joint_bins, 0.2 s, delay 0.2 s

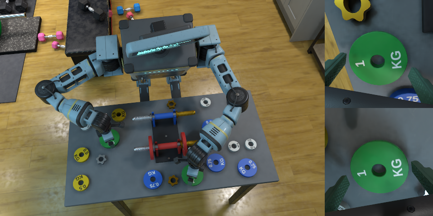R joints 113 69 -90 128 -93 90 -48, 384 -308 840, -8 -3 -100, 95 30 -9, 110. L joints 124 17 -104 69 -85 75 -62, 627 100 840, 8 -2 -100, -91 41 -8, 110. Torso joints 359. Base. Camera 983 -60 2151, -49 3 -87, 12 99 -2

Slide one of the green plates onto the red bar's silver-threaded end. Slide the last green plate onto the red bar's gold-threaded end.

125 132 127 131 123 123 128 254 126 123 127 120 128 130 125 254 128 128 128 128
